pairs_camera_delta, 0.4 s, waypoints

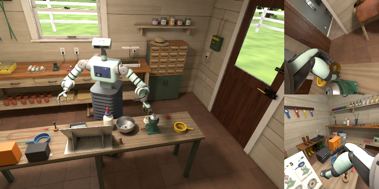R -730 73 1542, 34 91 -22, -87 22 -44, 37, tips 13 5 105, 13 73 106, 5 37 62. L 41 164 1511, -6 84 54, -79 -37 49, 29, tips 13 -17 104, 18 -58 105, 4 -59 105. Base. Camera 1274, 5 -84 -54

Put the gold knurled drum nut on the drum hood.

R: position x=-1 y=+1 z=+0 rotation rx=+0.0 ry=+0.0 rz=+0.0 grip=+1 thumb thumb_x=+0 thumb_y=+0 thumb_z=+0 index index_x=+0 index_y=+0 index_z=+0 middle middle_x=+0 middle_y=+0 middle_z=+0 | L: position x=+68 y=-3 z=+103 rotation rx=+1.4 ry=-15.8 rz=-10.7 grip=-15 thumb thumb_x=+0 thumb_y=-13 thumb_z=-3 index index_x=-1 index_y=+9 index_z=-2 middle middle_x=+0 middle_y=+5 middle_z=-1 | base forward=+0 left=+0 turn_left=+0.0
